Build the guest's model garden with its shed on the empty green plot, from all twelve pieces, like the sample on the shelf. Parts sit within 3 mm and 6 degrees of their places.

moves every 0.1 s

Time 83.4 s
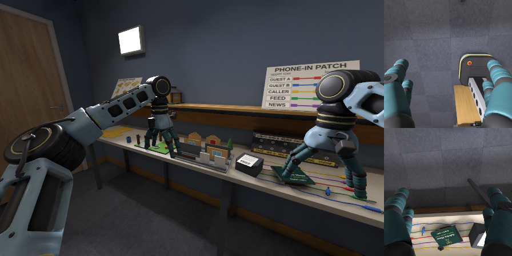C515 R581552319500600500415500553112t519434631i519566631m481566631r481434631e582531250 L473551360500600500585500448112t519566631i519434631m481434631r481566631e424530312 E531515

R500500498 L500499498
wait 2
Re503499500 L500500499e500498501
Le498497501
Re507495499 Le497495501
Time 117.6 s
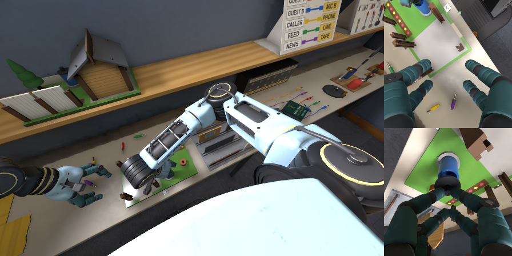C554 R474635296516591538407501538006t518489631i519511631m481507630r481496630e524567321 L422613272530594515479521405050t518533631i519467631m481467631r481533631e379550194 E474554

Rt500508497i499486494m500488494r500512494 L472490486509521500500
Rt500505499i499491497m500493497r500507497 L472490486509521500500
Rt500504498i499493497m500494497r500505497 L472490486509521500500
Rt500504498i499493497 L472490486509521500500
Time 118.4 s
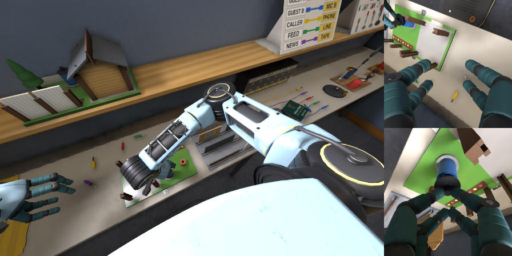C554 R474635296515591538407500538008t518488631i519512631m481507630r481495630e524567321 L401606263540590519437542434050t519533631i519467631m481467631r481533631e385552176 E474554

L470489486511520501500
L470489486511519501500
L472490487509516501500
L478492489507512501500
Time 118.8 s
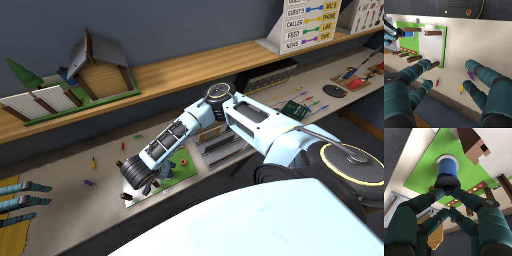C554 R474635296515591538407500538008t518488631i519512631m481507630r481495630e524566321 L390603258544587521425549456050t518533631i519467631m481467631r481533631e388552173 E474554

L487495493
hold
hold
hold
L501499500500500500500
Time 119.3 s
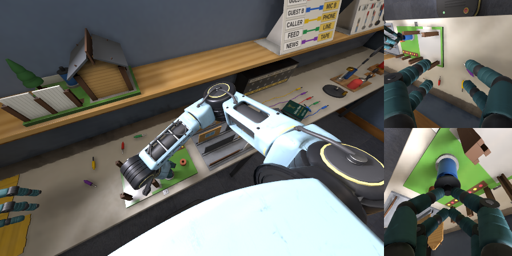C554 R474635296515591538407500538008t518488631i519512631m481507630r481495630e524566321 L387601257545587522422550462050t519533631i519467631m481467631r481533631e388552172 E474554

hold
hold
R502500500
hold
hold
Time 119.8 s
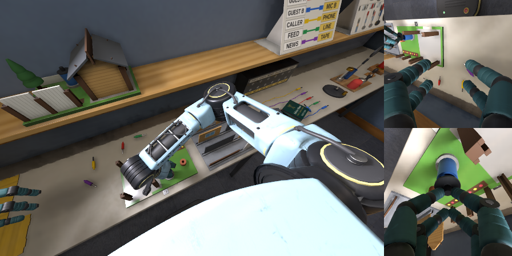C554 R474635296515591538407500538008t518488631i519512631m481507630r481495630e524566321 L387601257545587522422550462050t519533631i519467631m481467631r481533631e388552172 E474554

hold
R502502501500500501500
R503503502500500502500
R504504502
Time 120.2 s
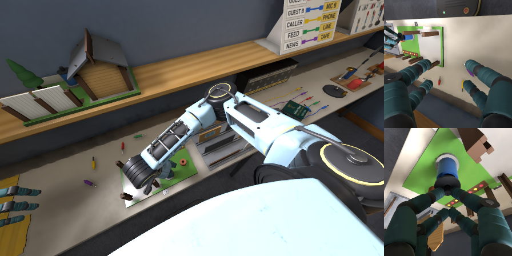C554 R474636296514591538407499538008t518488631i519512631m481507630r481495630e525567321 L387601257545587522422550462050t518533631i519467631m481467631r481533631e388552173 E474554

R503503501499500502500
R502503501
R501504501
R501505500
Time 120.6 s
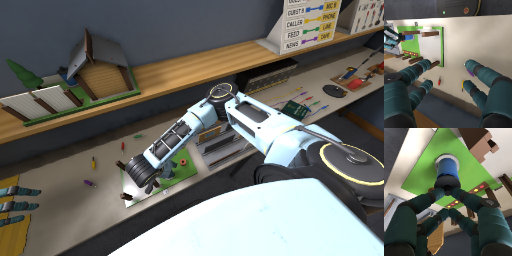C554 R475637297513592537407498538008t518488631i519512631m481507630r481495630e526567322 L387601257545587522422550462050t519533631i519467631m481467631r481533631e388552172 E474554

R501506499
R502506499t500504499i499492497
hold
R501502500
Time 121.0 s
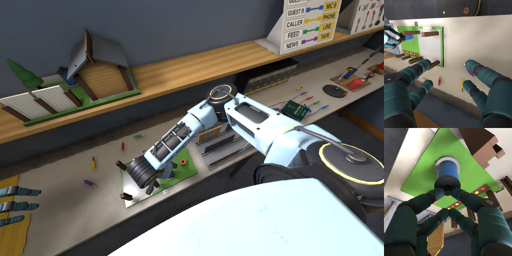C554 R475639297513592537407498538008t518487631i519511631m481507630r481495630e526568321 L387601257545587522422550462050t519533631i519467631m481467631r481533631e388552172 E474554

R501501500
hold
hold
hold
R501499499t500502499i499496499m500497499r500503499
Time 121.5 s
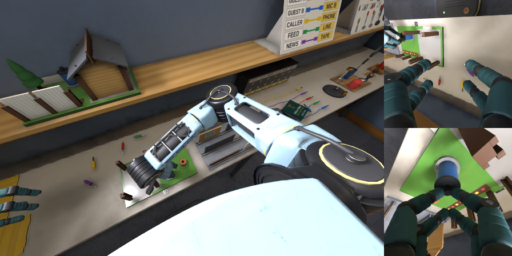C554 R475640297513592537407498538008t518487631i519511631m481507630r481495630e526568321 L387601257545587522422550462050t519533631i519467631m481467631r481533631e388552172 E474554

Rt501500500i500499500m500501500r500501500
Rt500498500i500502500m500502500r500498500
R501497499t500496500i500504500m500504500r500496500
R501489496t500490500i500510500m500511500r500486500
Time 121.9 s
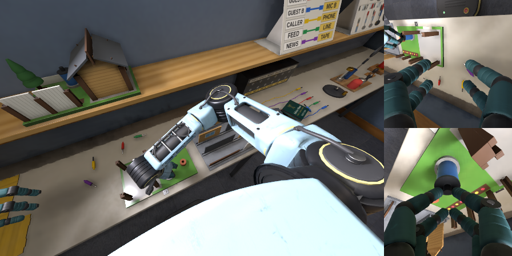C554 R475639296513592537407498538014t519484631i519514631m481510631r481492631e526568321 L387601257545587522422550462050t519533631i519467631m481467631r481533631e388552172 E474554

R503481495500502501500t500492500i500508500
R518479504498506502500t500497500m500508500r500489500
R535482517495511504500m500504500
R550488528494514505500t500501500
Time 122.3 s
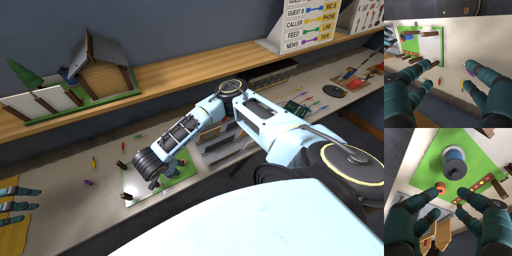C554 R482632299513594533411496545026t519479631i519521631m481520631r481480631e533566325 L387602257545586522422550462050t518533631i519467631m481467631r481533631e388552173 E474554

R557493534494514505500e576487515 L503499500
R560496536494514504500m500501500e581486507
R560496537494514504500e584484498
R561496536494514504500e584484488
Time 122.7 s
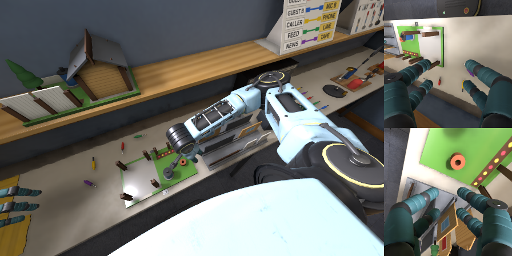C554 R502631311511597524420495560026t519479631i519521631m481521631r481479631e560561328 L387602256545587522422550462050t518533631i519467631m481467631r481533631e388552172 E474554

R561496535494514504500
R562495533494513504500
R563495530495513504500
R565496526495513504500
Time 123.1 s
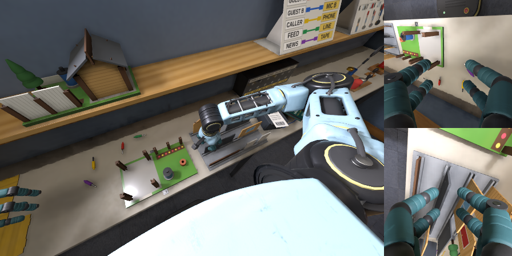C554 R523629323509599515431496572026t519479631i519521631m481521631r481479631e589556318 L387602256545587522422550462050t518533631i519467631m481467631r481533631e387552172 E474554

R567497522495512504500
R568499517496512504500
R569500513496511503500
R570501509496511503500
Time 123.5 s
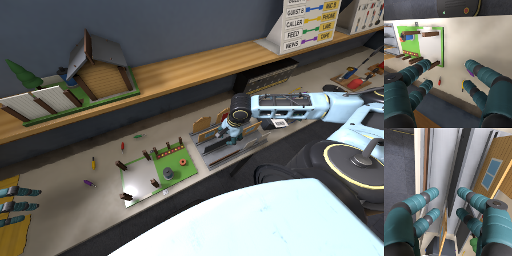C554 R547629329505600508442497581026t519479631i519521631m481521631r481479631e609553298 L386601257545587522422550462050t519533631i519467631m481467631r481533631e387552172 E474554

R570503506496510503500
R569506502496510503500e522493446
R566509500496510502500e516496453
R553512499497509502500
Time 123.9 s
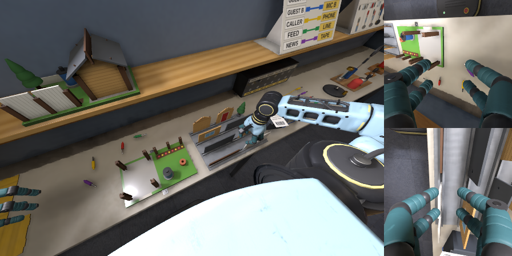C554 R570631330502600502452499588026t519479631i519521631m481521631r481479631e618549278 L386601257545587522422550462050t519533631i519467631m481467631r481533631e387552173 E474554

R538513499497507502500
R521510499
R509505499
hold
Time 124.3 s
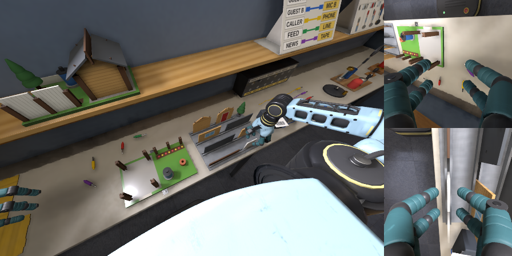C554 R577634329500600500456500590026t519479631i519521631m481521631r481479631e619549273 L386601257545587522422550462050t519533631i519467631m481467631r481533631e387552173 E474554

hold
hold
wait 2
R499500500
hold
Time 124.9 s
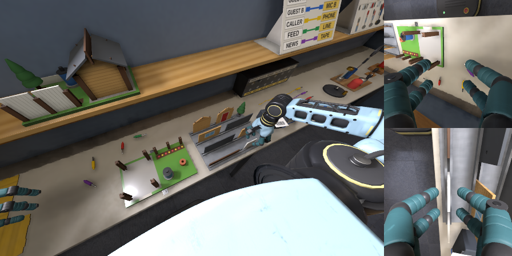C554 R577634329500600500456500590026t519479631i519521631m481521631r481479631e619549273 L386601257545587522422550462050t519533631i519467631m481467631r481533631e387552173 E474554

hold
hold
R500507499t500505500i500494500m500496500r500504500
R500514499
R500518499t500505500i500494500m500496500r500504500
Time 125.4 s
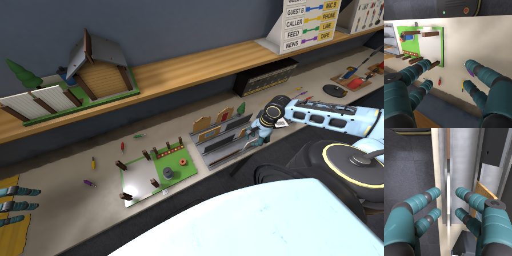C554 R577637330500600500456500590019t519483631i519518631m481519631r481481631e619549275 L386601257545587522422550462050t518533631i519467631m481467631r481533631e387552173 E474554

R501517499t500505500i500494500m500496500r500504500
R501512499t500505500i500494500m500496500r500504500
Rt500505500i500494500m500496500r500504500
Rt500505500i500494500m500496500r500504500
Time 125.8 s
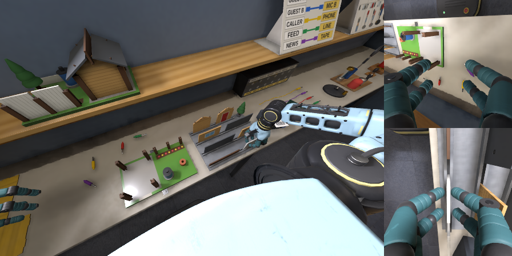C554 R577641329500600500456500590007t519488631i519511631m481514631r481486631e618549277 L386601257545587522422550462050t518533631i519467631m481467631r481533631e387552173 E474554

Rt500505500i500494500m500496500r500504500
Rt500503500i500497500m500496500r500504500
Rt500500499i500499499m500496500r500504500
Rt500499499m500496500r500504500
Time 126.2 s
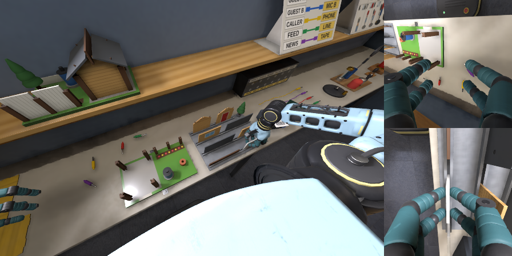C554 R577641329500600500456500590003t519490631i519509632m481510631r481490631e618549277 L386601257545587522422550462050t519533631i519467631m481467631r481533631e387552173 E474554

Rm500498500r500502500
Rt500510496i500484493m500488494r500512494
R500498499t500519491i500472484m500476485r500524485
R500491499t500524486i500465475m500468477r500533477
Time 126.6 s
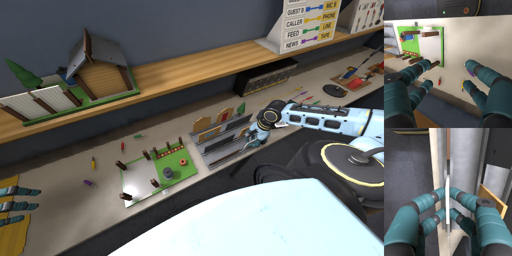C554 R577641329500600500456500590000t519492630i519507631m481507630r481492630e618549277 L386601257545587522422550462050t519533631i519467631m481467631r481533631e387552173 E474554

R499481499t500523487i500466476m500469478
R496471500m500470479r500531479
R490465499
R476462499e501503501
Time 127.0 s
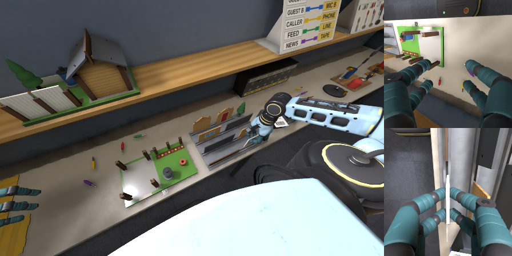C554 R574631329500600500456500590000t519493630i519507631m481507630r481492630e619548274 L386601257545587522422550462050t518533631i519467631m481467631r481533631e387552173 E474554

R462462498e497505512
R450465498e494506526 Le501502500
R443470497
R440475496500500500500
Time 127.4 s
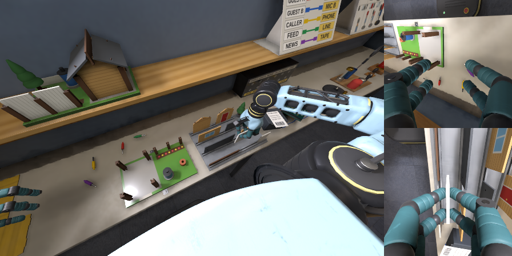C554 R557620329501600500456500590000t519493630i519507631m481507630r481492630e617550281 L386602257545587522422550462050t519533631i519467631m481467631r481533631e387553173 E474554

R438480495
R437484494
R437488494501500501500
R436492494
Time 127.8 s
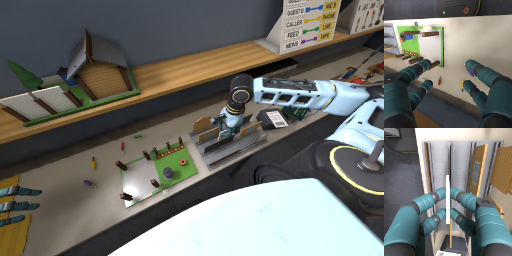C554 R535614327501600501457500590000t519493630i519507631m481507630r481492630e608551300 L386602257545587522422550462050t519533631i519467631m481467631r481533631e387553172 E474554

R436495494
R435498494e448500549
R435501494e443499544
R435503495501500502500
